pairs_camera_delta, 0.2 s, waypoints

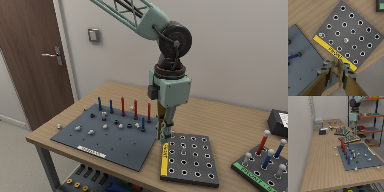R 68 144 644, -3 87 49, 37 47 -80, 10. Base. Camera 547, 1 -87 -48

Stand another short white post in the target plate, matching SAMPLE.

position x=+27 y=+25 z=-18 rotation rx=-0.3 ry=+0.2 rz=-1.3 grip=-10 | base forward=+0 left=+0 turn_left=+0.0
